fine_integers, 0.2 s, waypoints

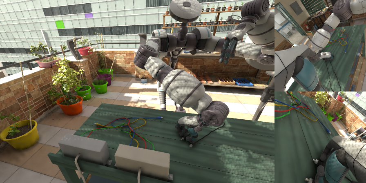R 760 -189 1, 6 3 -100, -91 -40 -7, 8, tips 24 38 133, 26 79 135, 9 55 93. L 588 73 392, -1 1 -100, -58 82 1, 119, tips 22 14 152, 30 -130 154, 6 -130 154. Base. Camera 1233 -474 568, -88 6 -47, 9 100 -4
76034,-18942,67,-25848,16837,-550,819,2373,3824,13336,2605,7912,13513,892,5454,9279,58796,7298,39168,9476,-29929,-152,11900,2151,1361,15192,2991,-12962,15359,582,-13013,15447,0,0,0

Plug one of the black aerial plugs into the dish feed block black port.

76030,-18956,-39,-25846,16836,-549,262,2368,4168,13338,2600,7462,13506,893,5422,9239,58790,7290,39178,9476,-29930,-151,11900,2151,1361,15192,2991,-12960,15360,582,-13013,15448,-12,2,-3
